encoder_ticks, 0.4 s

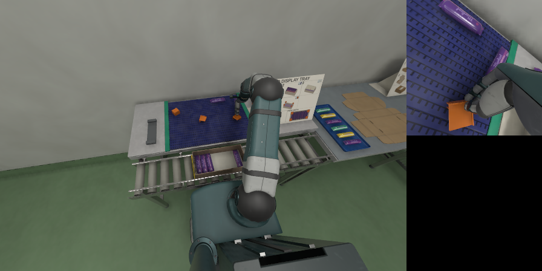R joints 16 54 74 40 -5, 653 -157 895, -42 6 -91, 89 -18 -42, 0, tips 14 40 124, 22 53 125, 4 53 124. Torso joints 670. Base. Head -7 56. Camera 11 164 1610, 56 -7 -83, -12 -99 0
2230,2665,2891,2499,1990,0,14,40,124,22,53,125,4,53,124,670,0,0,2048,1969,2684

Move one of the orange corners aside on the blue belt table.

2231,2636,2889,2528,1989,0,16,50,121,20,45,122,4,50,123,670,0,0,2048,1969,2684
